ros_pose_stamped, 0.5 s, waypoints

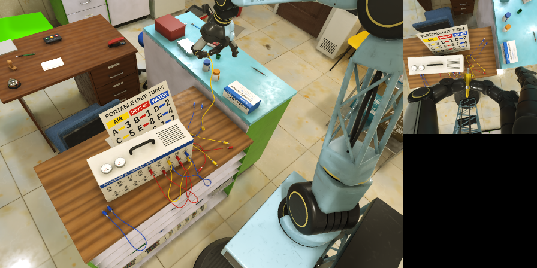R 678 -200 683, 26 -8 -96, -28 -96 1, 6, tips 0 -20 159, 30 104 171, 0 9 161, -30 104 171. Base. Camera 147 449 1303, 36 -47 -80, -70 -71 9
pose: {position: {x: 0.6780, y: -0.2000, z: 0.6825}, orientation: {x: 0.980, y: -0.141, z: 0.136, w: 0.023}}
gripper: {position: 0.0061}
thumb: {thumb_x: 0.0000, thumb_y: -0.0204, thumb_z: 0.1586}
index: {index_x: 0.0303, index_y: 0.1039, index_z: 0.1711}
middle: {middle_x: 0.0000, middle_y: 0.0091, middle_z: 0.1607}
ring: {ring_x: -0.0303, ring_y: 0.1041, ring_z: 0.1711}
base: {forward: 0.0000, left: 0.0000, turn_left: 0.000}

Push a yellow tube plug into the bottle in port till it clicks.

pose: {position: {x: 0.6779, y: -0.2000, z: 0.6826}, orientation: {x: 0.980, y: -0.141, z: 0.136, w: 0.022}}
gripper: {position: 0.0000}
thumb: {thumb_x: 0.0000, thumb_y: -0.0172, thumb_z: 0.1567}
index: {index_x: 0.0303, index_y: 0.1041, index_z: 0.1710}
middle: {middle_x: 0.0000, middle_y: 0.0041, middle_z: 0.1577}
ring: {ring_x: -0.0303, ring_y: 0.1042, ring_z: 0.1710}
base: {forward: 0.0002, left: 0.0000, turn_left: 0.000}
